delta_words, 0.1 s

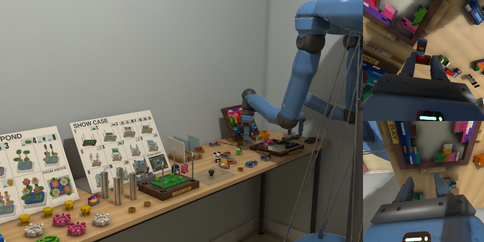R 639 531 2140, 0 100 0, -77 0 64, 52. L 353 522 2031, -1 100 0, -37 0 -93, 39. Base. Camera 603, 0 21 98, 100 0 0

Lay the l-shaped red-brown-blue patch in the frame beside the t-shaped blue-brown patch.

R right 18 up 2 away 53 ccw 6 L right 50 up 3 away 8 cw 7 tipright 1 close 8 B500500500
